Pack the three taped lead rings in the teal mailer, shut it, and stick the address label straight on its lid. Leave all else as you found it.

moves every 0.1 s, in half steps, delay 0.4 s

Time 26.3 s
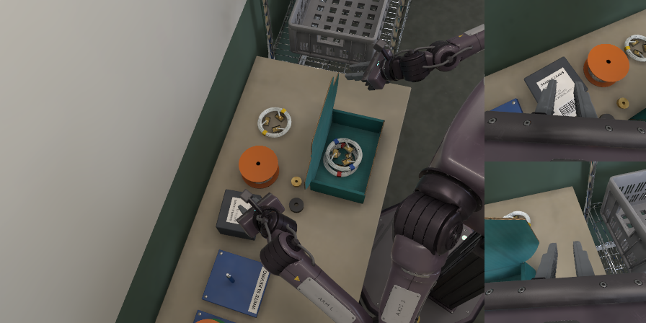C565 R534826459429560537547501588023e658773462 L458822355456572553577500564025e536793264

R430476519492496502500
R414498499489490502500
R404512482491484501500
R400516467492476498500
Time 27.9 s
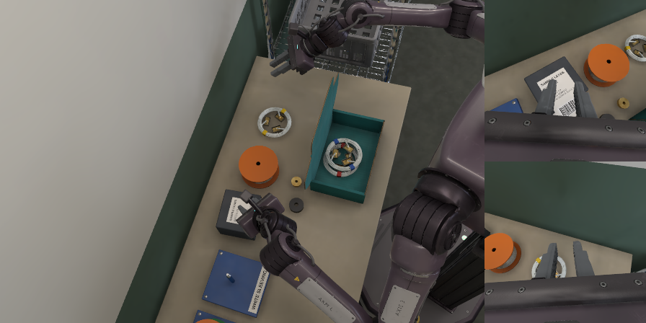C565 R478817455422562491488500599023e608783464 L458822355456572553577500564025e537793264

R485572490500492500500
R487546494
R494526497
hold
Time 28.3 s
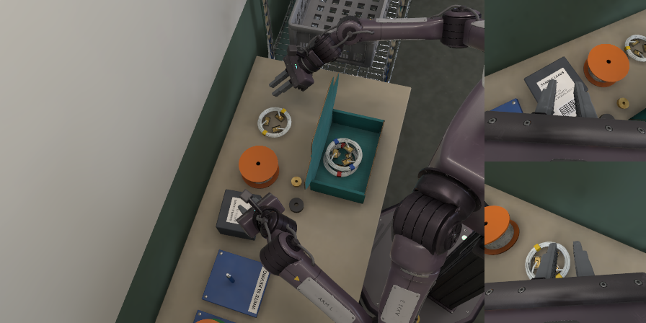C565 R477840451424560477472500596023e605788459 L458822355456572553577500564025e536794264

hold
hold
hold
R496516498
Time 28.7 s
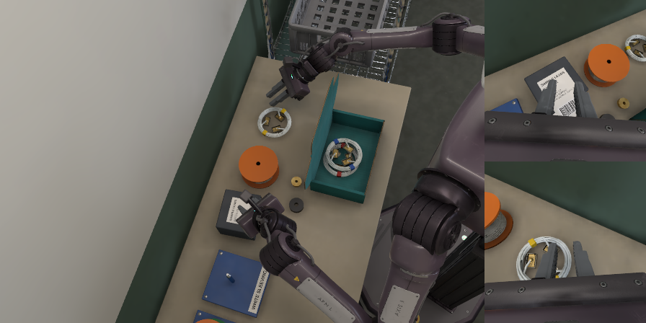C565 R474849450424560476469500595023e599789456 L458822355456572553577500564025e536794264

R491534496
R490542494
R490544494
R494540497
R500530500
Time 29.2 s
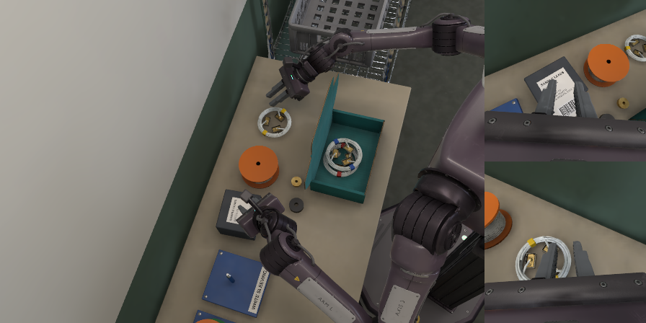C565 R473851450424560476470500595023e598789455 L458822355456572553577500564025e536794264

R503520501
R502512499
R502506499
hold
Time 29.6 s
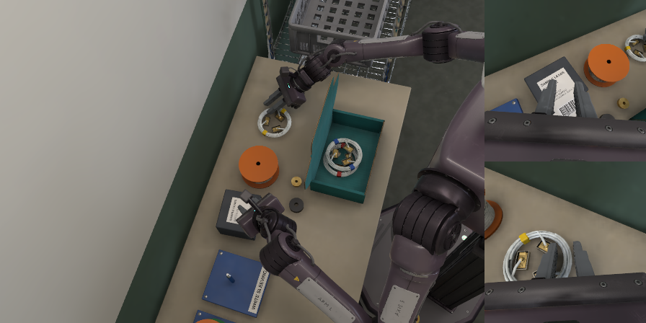C565 R470860449424560476469500595023e592790450 L458822355456572553577500564025e536794264

R503500501500500500486
hold
hold
hold
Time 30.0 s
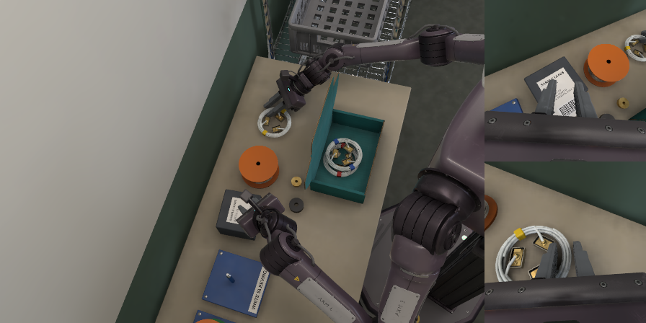C565 R470864449424560476470500595023e591791449 L458822355456572553577500564025e536794264

hold
hold
R503494501
R503482501
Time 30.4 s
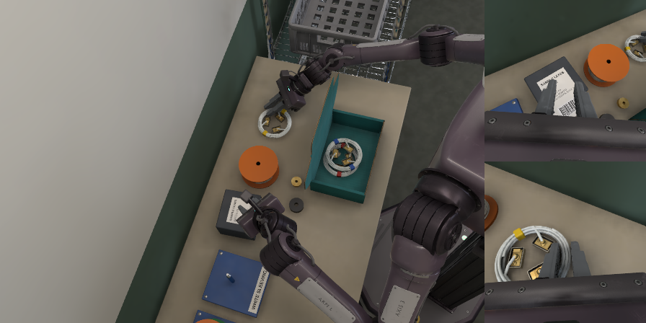C565 R470864448424560475469500595016e590791449 L458822355456572553577500564025e536794264

R503462501
R505448501
R506448499
R506458499
R503472501e501498502
hold
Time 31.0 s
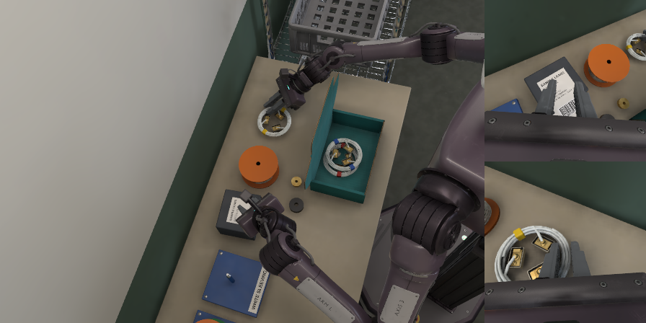C565 R470860449424560476470500595016e593790451 L458822355456573553577500564025e536794264

hold
hold
hold
hold
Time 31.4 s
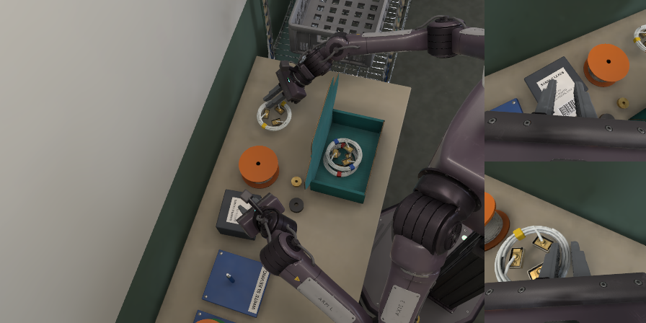C565 R471851449424560476470500595016e596789454 L458822355456572553577500564025e536794264

hold
R504496500
hold
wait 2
R504484500
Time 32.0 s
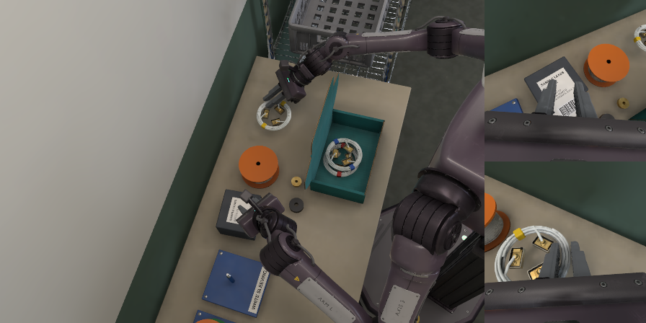C565 R471851449424560476469500595016e596789453 L458822355456572553577500564025e536794264

R504464500
R507436496501500497500
R508412491500498496500
R512398484501496495500
R518396478501496495500
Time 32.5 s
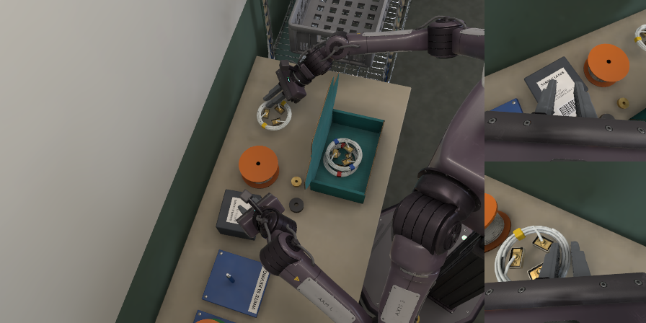C565 R471850449424560476469500595016e597789454 L458822355456573553577500564025e536794264

R520396475501496495500
R523398473501496495500e496474516
R530398471501496495500e492474514
R533400469501496495500
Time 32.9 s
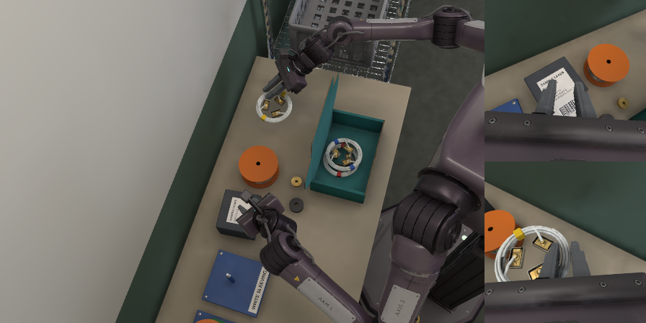C565 R472832447426563475468500595016e599785459 L458822355456572553577500564025e537794264

R539402468502496496500
R545406467502496496500
R556412465502496499500
R567420464500494500500e523456528
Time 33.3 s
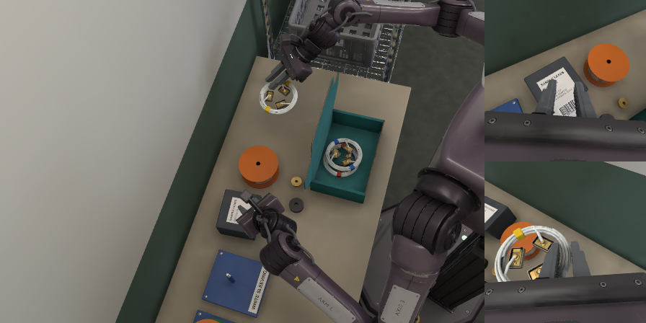C565 R477810441429566475466500594016e600779464 L458822355456572553577500564025e536794264

R578432464501494502500e544444537
R589448462501492502500e554460529
R597466460499492503500e566474522
R598482457499492503500e579476521
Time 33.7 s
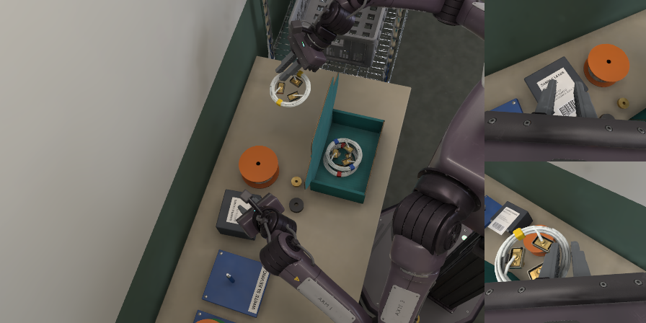C565 R487789434431568475464498593016e600772468 L458822355456572553577500564025e536794264

R599502455499492503500
R595520452500492500500
R581546453501492497500
R562570460502494496500e553528488
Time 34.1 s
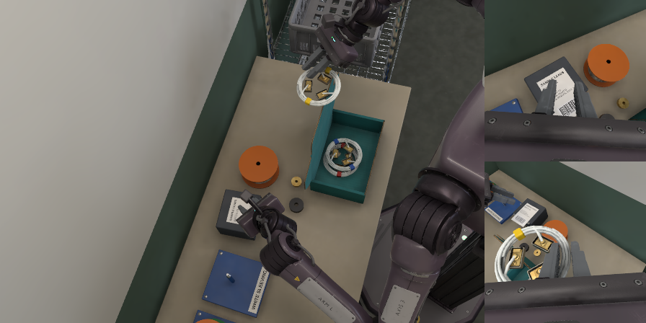C565 R506777426431567472459496591016e613763474 L458822355456572553577500564025e537793264

R537592472501498495500
R515602482500502493500
R498606492500504493500
R488606500500506493500
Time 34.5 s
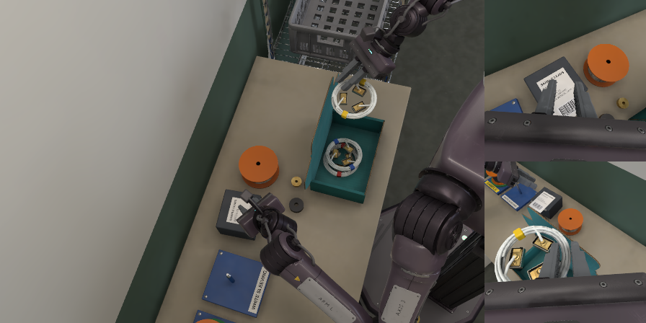C565 R526782416432567469455495589016e629762476 L459822355456572553577500564025e536794264

R483606503499506491500
R481604504500506493500
R481604507500508493500
R482602508499508494500
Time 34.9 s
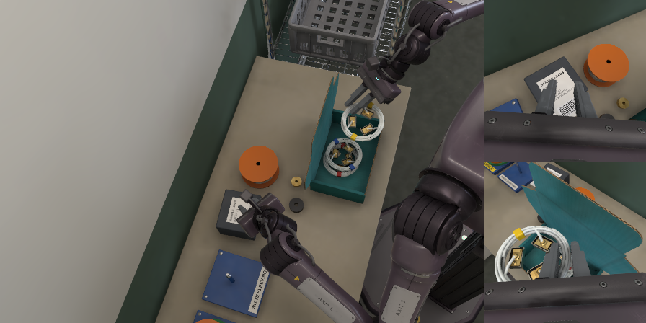C565 R530804411436571470455496589016e635771472 L458822355456573553577500564025e536794264

R487592505500506496500
R493578504500506496500
R498564504
R501550502
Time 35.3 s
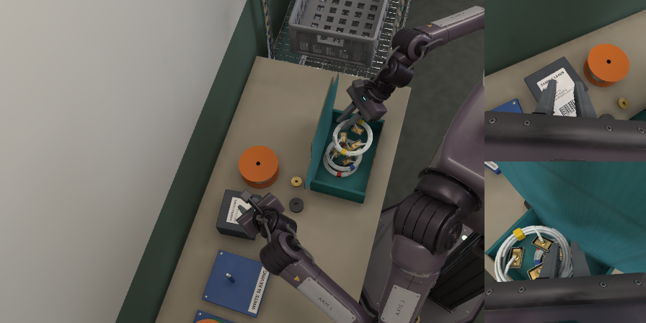C565 R525828412439575474459499591016e634780467 L458822355456573553577500564025e536793264

R502538499
R502530499
R502522499
R503514501
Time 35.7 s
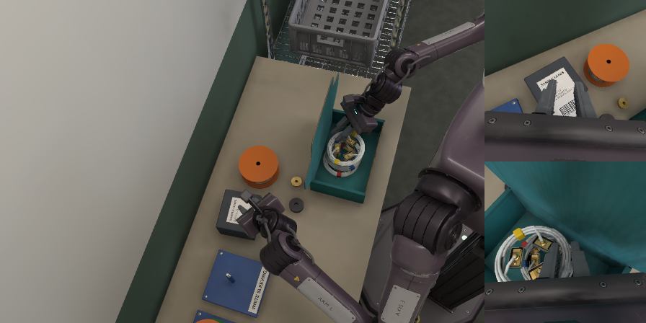C565 R523847413441577476463500593016e633787463 L458822355456573553577500564025e536794264

R504512502
R504514502503500498510
R503512501503500498509
R503510501
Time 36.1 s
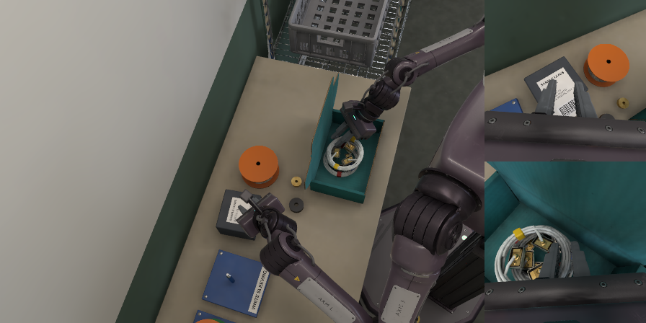C565 R522854413440576476463501593016e633789461 L458822355456573553577500564025e536794264

hold
hold
hold
hold
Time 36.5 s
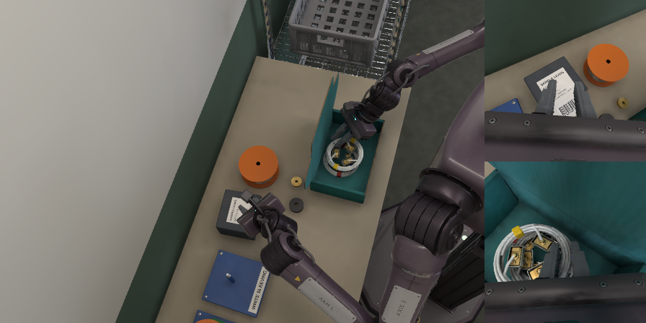C565 R522855413439575475463500593016e634789461 L459822355456572553577500564025e536794264

hold
hold
hold
hold
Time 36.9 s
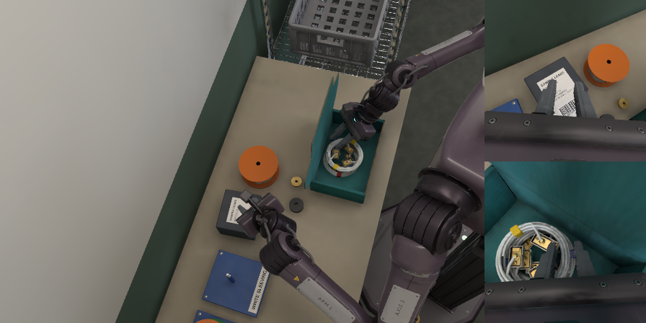C565 R522856413440576476463500593025e634789460 L458822355456573553577500564025e536794264

hold
R503490501
R505480501
R508468502
R508458502
R508446502
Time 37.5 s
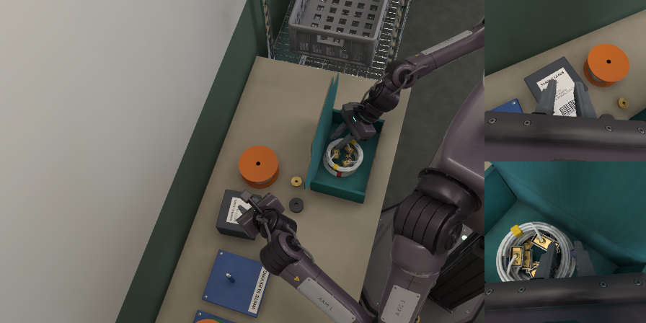C565 R523856413440577476463500593025e633789460 L458822355456573553577500564025e536794264

R514442504
R519458501498502501500
R523482500499506503500
R529500502499508503500
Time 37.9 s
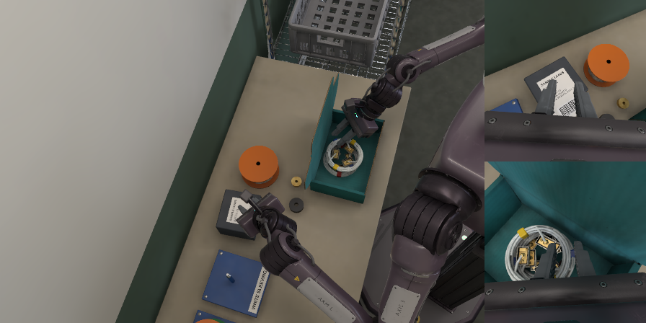C565 R524850414440576476463500593025e634787462 L458822355456572553577500564025e536794264

R529508506500510500500
R528510509500510500500
R523508508500508500500
R515506505
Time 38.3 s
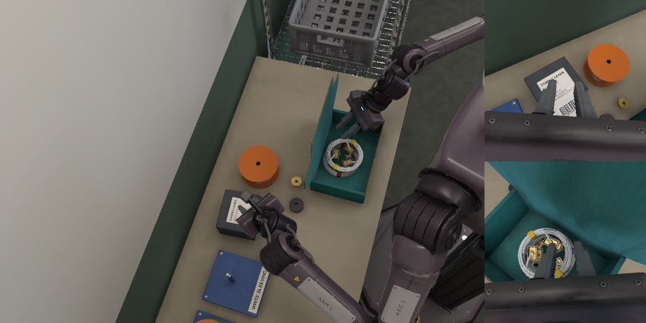C565 R527841414439576477465500594025e638783464 L458822355456572553577500564025e536794264

R505500501
hold
hold
hold
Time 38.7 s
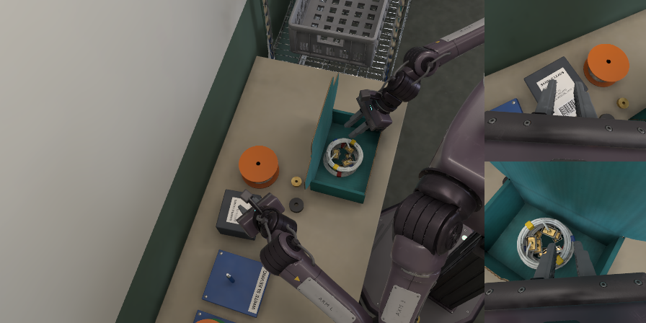C565 R533843416438576481472500596025e644781464 L459822355456572553577500564025e536794264

hold
R502500499
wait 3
R502496499 L502494499
R502484499e496488500 L502484499e498486501
R500468500e496470500 L503468501e498468501
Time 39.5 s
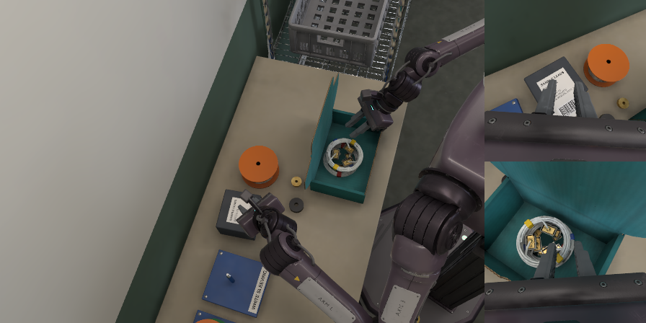C565 R533843416438576482472500596025e645781464 L458822355456572553577500564025e536794264

R503456501e496460500 L504454500e496458500
R504450500e497460502 L503450498e493458500
R503454501e497462502 L502454499e494460501
R500460500e496462500 L502456499e494460501
R502462499e497464499 L502460499e497460502
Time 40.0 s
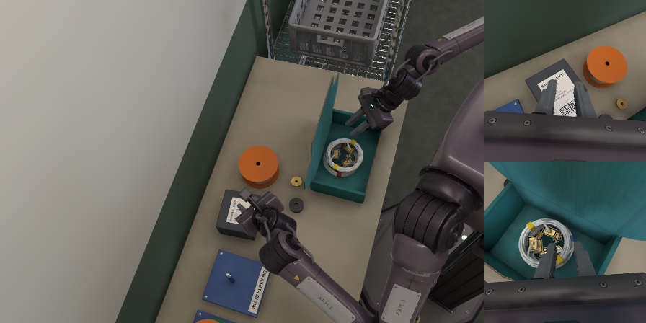C565 R533839416438576482472500596025e644777464 L458818355456572553577500564025e536790264

R502462499e497464499 L503460501e498462501
R503462501e497464499 L503462501e499462503
R503460501e497462499 L502462499e498462501
R503466501e497464499 L502466499e501464502
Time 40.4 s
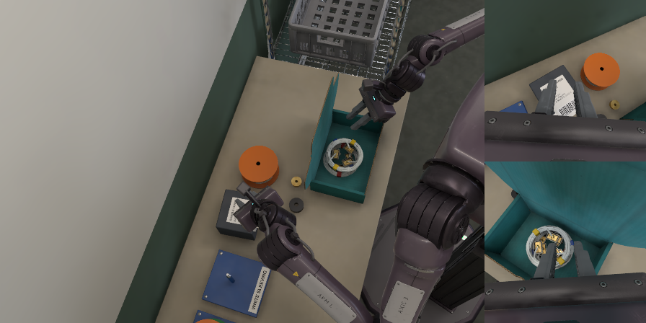C565 R533829416438576482472500596025e644768465 L459808355456573553577500564025e535781264

R502480499e498472497 L502478499e505470501
hold
hold
hold
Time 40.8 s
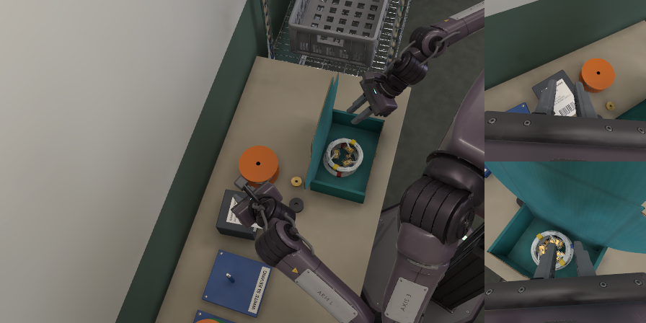C565 R533821416438576482472500596025e644759465 L458799355456572553577500564025e535772264

R503496501 L503496501
hold
B498499501
B492494504
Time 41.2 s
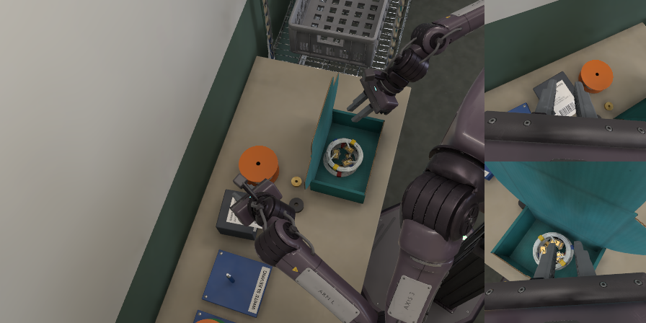C565 R533819416438576482472500596025e644756464 L458797355456573553577500564025e536768264

B483486510
B473478515
B464471519
B458466522
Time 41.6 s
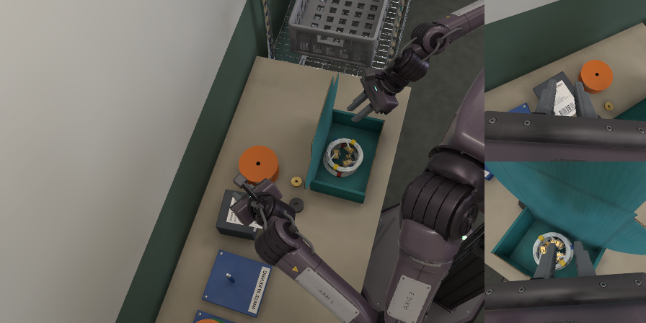C565 R533818416438576481472500596025e645756464 L458797355456573553577500564025e537769264

B455463524
B453461526
B452460526
B454461525
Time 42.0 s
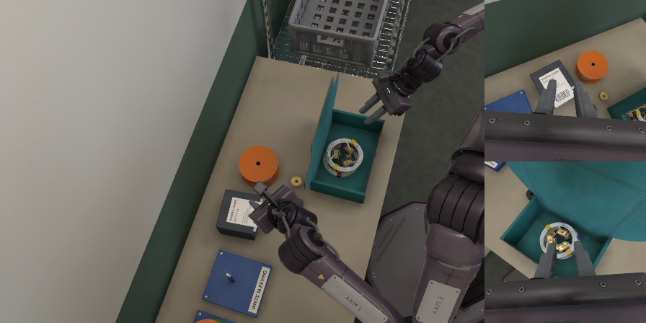C565 R544818413439576479468500595025e655755466 L472797349454573551574500567025e555768262

B458465523
B463470521
B469475517
B477482512
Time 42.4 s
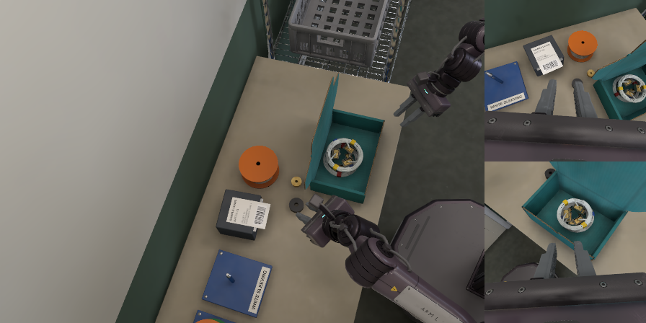C565 R567818410440576474460500592025e672756471 L500797340450572547569500573025e589769259

B487490507
hold
hold
hold
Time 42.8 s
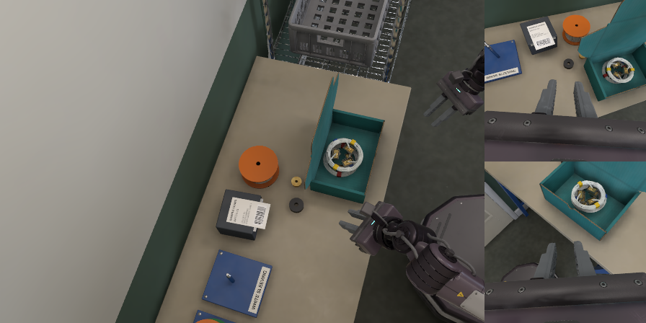C565 R586818408442576470454500589025e686756476 L524796335447572544564501577025e616769260

hold
hold
hold
hold
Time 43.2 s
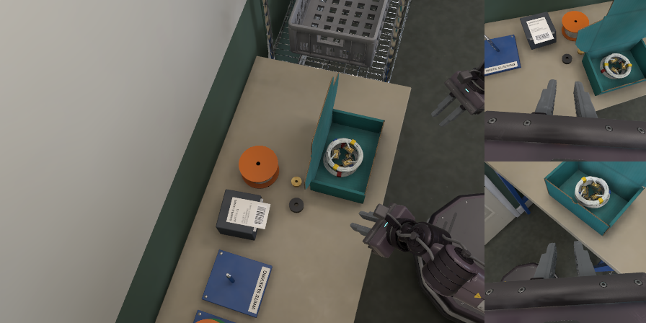C565 R589818408442576469453500588025e688756477 L528797334446572543563500578025e621769260

hold
hold
hold
R492496507500502500540 L502484496500508500535
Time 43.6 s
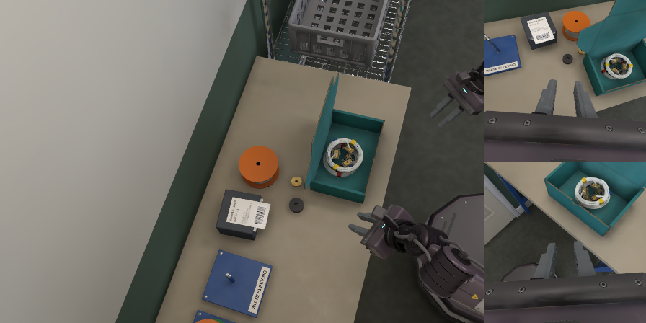C565 R589818408443576470453500588025e688756477 L528797333446572543563500578025e622768260

R478492517500504500540 L501466497501516502500
R454488531498508501540 L492452507500524500500
R434484542498512501540 L481448520501528497500e424452481
R425480546501510497531 L467462542501524495500e407432482
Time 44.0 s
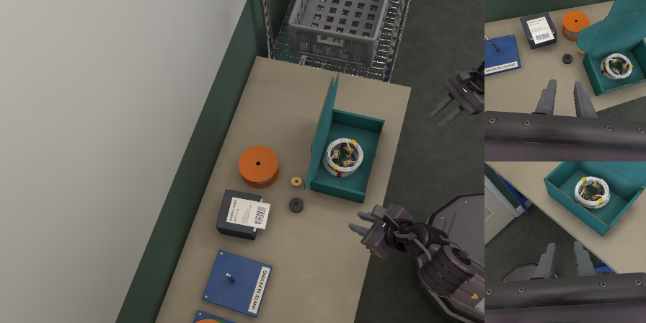C565 R588818408443576470453500588025e688756477 L527797334446573543563500578025e622769260

R423478542501508495500 L457482562500516493500e395422494
R426478540501506495500 L454504564496512493500e403448517
R431478540503506494500 L458522563494510494500
R431478540505504493500 L463538568494508497500
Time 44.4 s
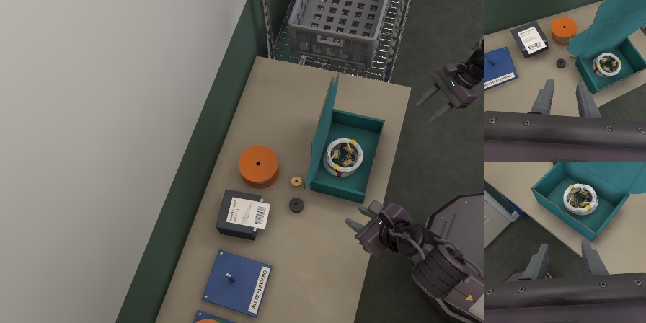C565 R579816414441576472459501591054e683757477 L525787335455572552575500566039e611762256

R424478544504504491500 L468554572492508498500
R417482548506506490500 L469564571490510499500
R415486549505506488500 L473564564490510499500
R420490549505506488500 L479556551493508500500
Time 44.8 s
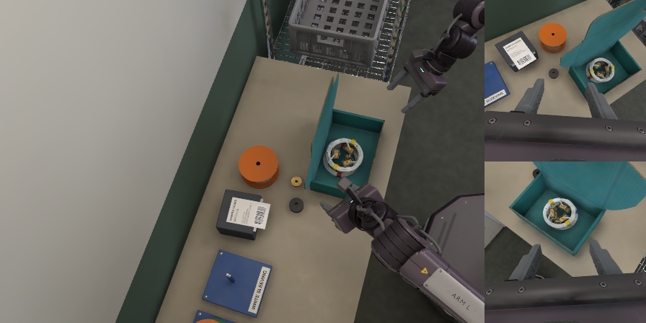C565 R561812423443579477463501593070e668758475 L514788349465576554581496558060e591752260

R428490544506506490500 L488538535494506501500
R444492535504506491500 L498520520
R464492525503504494500
R481494515502502496500 L504498500500500500500
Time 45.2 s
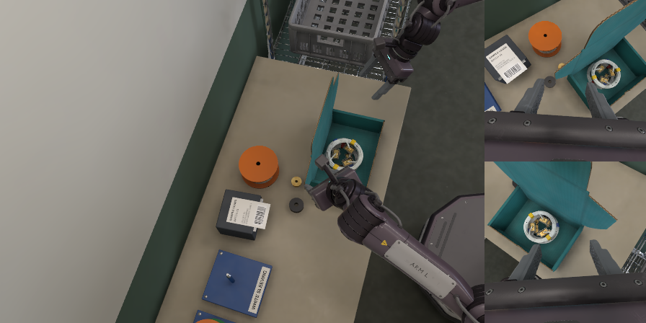C565 R542808433449584481467501594070e649754470 L506802364470581551585499552060e580758277

hold
hold
hold
hold
